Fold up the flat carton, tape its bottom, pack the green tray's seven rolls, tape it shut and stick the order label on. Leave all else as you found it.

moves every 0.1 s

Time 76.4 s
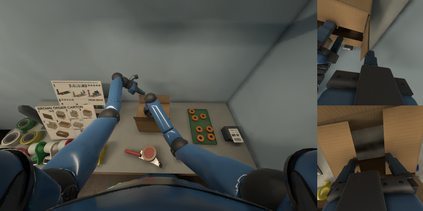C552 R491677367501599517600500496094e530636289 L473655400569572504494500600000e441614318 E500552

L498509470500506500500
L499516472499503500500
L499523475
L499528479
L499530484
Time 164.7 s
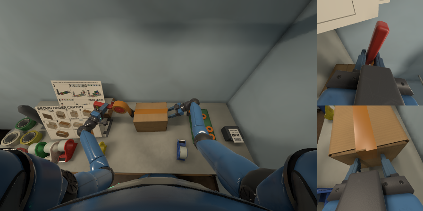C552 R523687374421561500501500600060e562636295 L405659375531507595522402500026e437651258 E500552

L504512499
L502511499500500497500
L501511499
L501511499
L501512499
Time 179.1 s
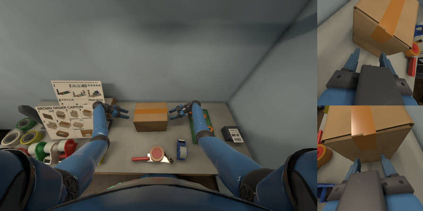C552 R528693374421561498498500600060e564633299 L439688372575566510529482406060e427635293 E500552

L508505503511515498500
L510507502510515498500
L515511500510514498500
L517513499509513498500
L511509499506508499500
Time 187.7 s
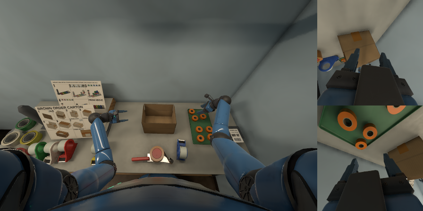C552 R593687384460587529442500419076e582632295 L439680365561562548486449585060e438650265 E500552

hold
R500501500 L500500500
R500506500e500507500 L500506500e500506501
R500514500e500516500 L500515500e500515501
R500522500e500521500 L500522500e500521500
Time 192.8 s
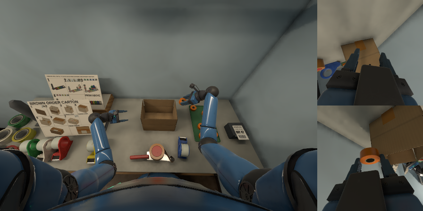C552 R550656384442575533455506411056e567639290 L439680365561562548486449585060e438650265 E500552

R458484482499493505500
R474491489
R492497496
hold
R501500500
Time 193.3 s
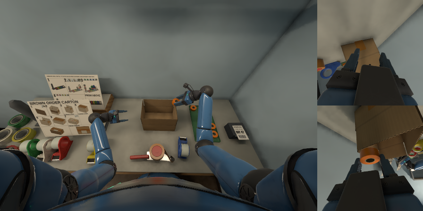C552 R536651378436572528462503408056e563641289 L439680365561562548486449585060e438650265 E500552

hold
hold
R480502491499496500500
R461507483497491501500
R455515483495490500500
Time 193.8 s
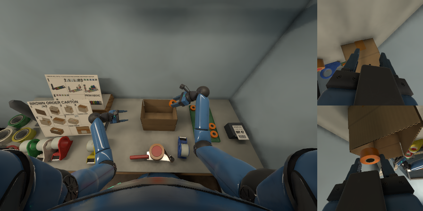C552 R527652375434572523468500405056e560641288 L439680365561563548486449585060e438650265 E500552

R456523486494490498500
R459528491495491496500
R461531495497492495500
R461532498498492494500
R462532499500492493500
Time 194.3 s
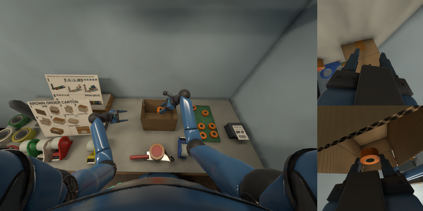C552 R504668370438578505484494401056e551640290 L439680365561563548486449585060e438650265 E500552

R463533499501493493500
R465535499502494493500
R470537500503495494500
R475539499503495495500
R483537499503496496500
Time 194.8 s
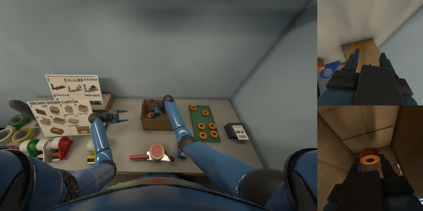C552 R486688370447585501496498400056e541637293 L439680365561562548486449585060e438650265 E500552

R490533498502498497500
R496527498
R499520498501500499514
R500511499501500499513
hold
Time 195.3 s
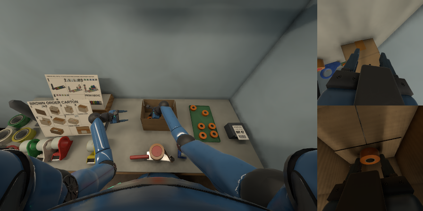C552 R483702369450587501498500400056e539635294 L439680365561562548486449585060e438650265 E500552

R501499500500500500500
hold
hold
hold
hold
R503479502500502501507
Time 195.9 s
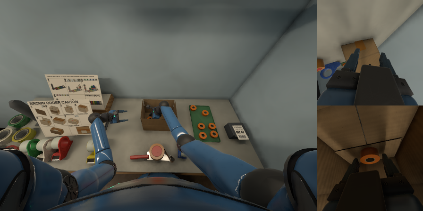C552 R484701369450587501498500400069e539635294 L439680365561562548486449585060e438650265 E500552

R507458504499504503500
R514452505499506503500
R521455504499509504500
R527458503499511505500
R533461503499512505500
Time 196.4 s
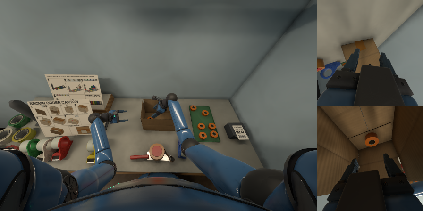C552 R494676371445583509482499402076e545639290 L439680365561562548486449585060e438650265 E500552

R536465502499513505500
R539468501499513505500
R541469502500513505500
R542472503500513504500
R543476507500513502500
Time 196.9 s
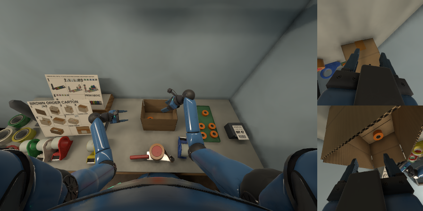C552 R516659373442578523458496409076e554643285 L439680365561562548486449585060e438650265 E500552

R545480512501513501500
R545486518501513500500
R545494523500512498500
R544501527499513497500
R544506528499514497500
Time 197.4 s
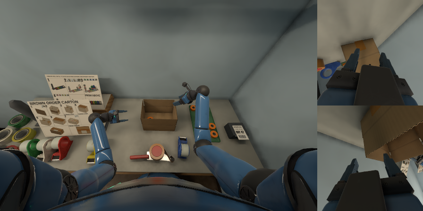C552 R541656384451579537437497422076e561641289 L439680365561562548486449585060e438650265 E500552

R544512526498514497500
R544516524498514497500
R543518522498515497500
R543521519498515497500
R544524517498515497500
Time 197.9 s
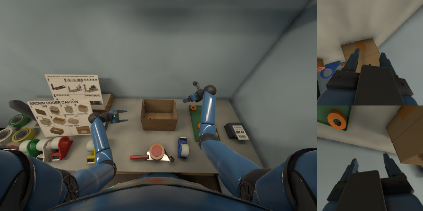C552 R565665397466583544418497442076e568636295 L439680365561562548486449585060e438650265 E500552

R543527514498515497500
R541529512498514497500
R539532509498513497500
R534536506498511497500
R527538504499509498500
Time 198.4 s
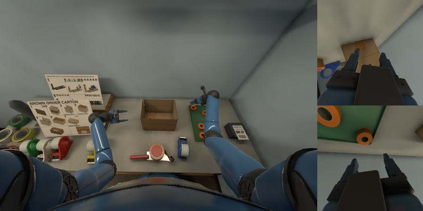C552 R586683402480586547407499463076e573633298 L439680365561562548486449585060e438650265 E500552

R514524502499506499500
R504508500500502499500
hold
R499500499
hold
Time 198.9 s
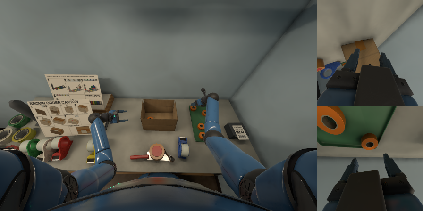C552 R588687402483586547406500466076e574632298 L439680365561562548486449585060e438650265 E500552

hold
R498513501
R496525502
R496528502
R497524501
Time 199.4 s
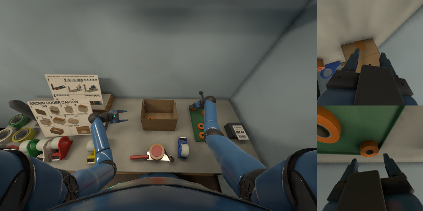C552 R587697403483586547406500466076e574631300 L439680365561562548486449585060e438650265 E500552

R499520501
R500515500
R500508499
hold
R500500500
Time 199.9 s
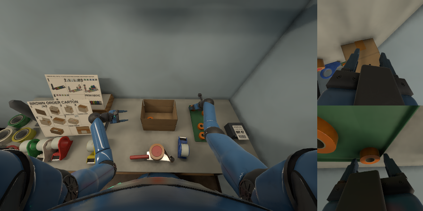C552 R587703403483586547406500466076e574629302 L439680365561562548486449585060e438650265 E500552

R500500500500500500473
hold
hold
hold
hold
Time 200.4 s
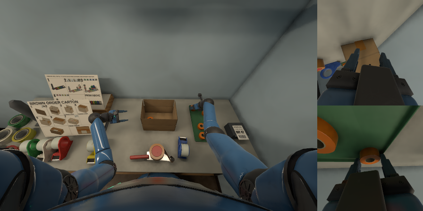C552 R587703403483586547406500466058e575629302 L439680365561562548486449585060e438650265 E500552

hold
R499496500
R493478502501498501500
R487459503501495502500
R480451502502493502500
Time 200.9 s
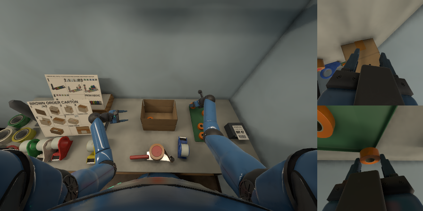C552 R583691404479585548408499462057e573631300 L439680365561562548486449585060e438650265 E500552

R474452500503491502500
R469455497503489503500
R465456495503487503500
R462459491503486503500
R461462488503486503500
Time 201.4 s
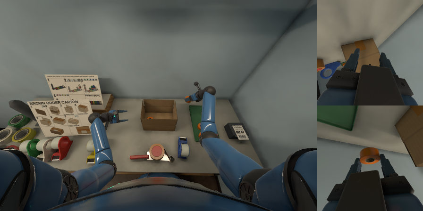C552 R565667401465581547418498442057e569634297 L439680365561562548486449585060e438650265 E500552

R459465484504485503500
R457468481504484503500
R456473478503484503500
R455477476502485503500
R453485474501486503500
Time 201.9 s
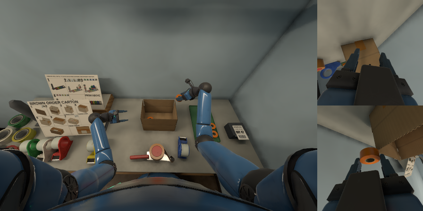C552 R541652390449577539438499422057e563637294 L439680365561562548486449585060e438650265 E500552

R455492475501487502500
R471496485500492501500
R490498495500497501500
hold
R501501500
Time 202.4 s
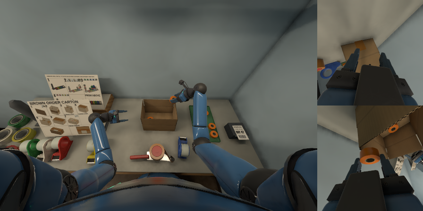C552 R531651385444576535446499416057e560639291 L439680365561562548486449585060e438650265 E500552

R497501498500499500500
R479505491499495500500
R460511484498491500500
R451518483498488498500
R452522486498487497500
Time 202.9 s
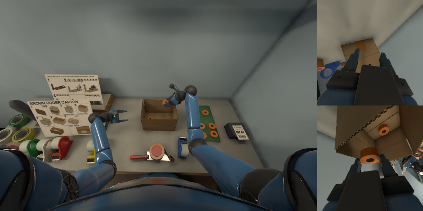C552 R514657379442578524458497409057e555640290 L439680365561562548486449585060e438650265 E500552

R455525488499486496500
R457528489499486495500
R459532490500485494500
R462534490500485494500
R467538490500487494500
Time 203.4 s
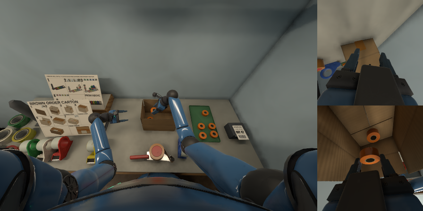C552 R491675373446584507485499401057e545638292 L439680365561563548486449585060e438650265 E500552

R472540491501488495500
R481538492501491497500
R489534494500495498500
R495529495500497498500
R499521497501498499514
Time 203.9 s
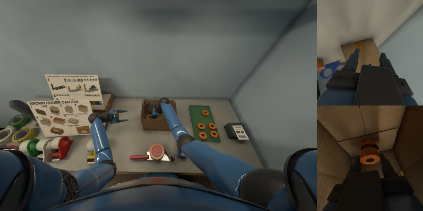C552 R483694369450587501498500400057e539636294 L439680365561562548486449585060e438650265 E500552

R500511498501500500512
R500503499
R500500500500500500500
hold
hold
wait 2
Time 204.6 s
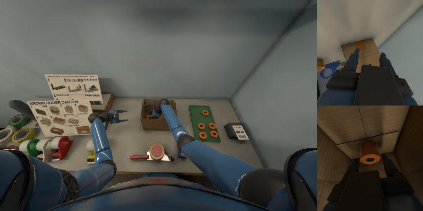C552 R483696369450587501498500400069e539636293 L439680365561562548486449585060e438650265 E500552

R504478502500501501507
R509457504500503502500
R517452504501505503500
R525456503501506504500
R533461503501507505500
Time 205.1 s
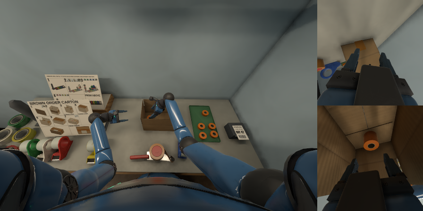C552 R490677371447584506491501400076e544638291 L439680365561562548486449585060e438650265 E500552

R539465503502508505500
R542471502502509505500
R545474502502509505500
R547477503503509504500
R548480504503509503500
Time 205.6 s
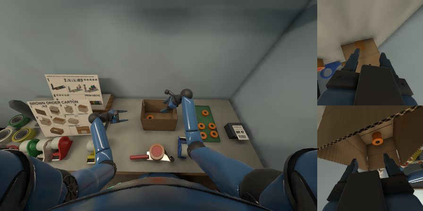C552 R514661372441579519475505403076e554642286 L439680365561562548486449585060e438650265 E500552

R549483506502509501500
R549486509501509500500
R550490511501510500500
R551495513500510499500
R551500515499510498500
